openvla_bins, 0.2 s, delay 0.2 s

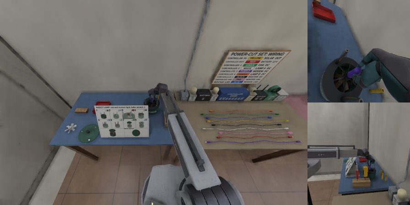R -20 -40 987, 0 64 76, -65 -58 49, 3, tips 15 31 122, 16 62 122, 7 34 82, -8 30 75, -17 31 66. Base. Camera 893, 0 -64 -77

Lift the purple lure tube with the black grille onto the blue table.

128 123 122 128 128 128 0 128 128 127 128 128 128 128 128 126 128 127 126 128 128 126 128 128 128
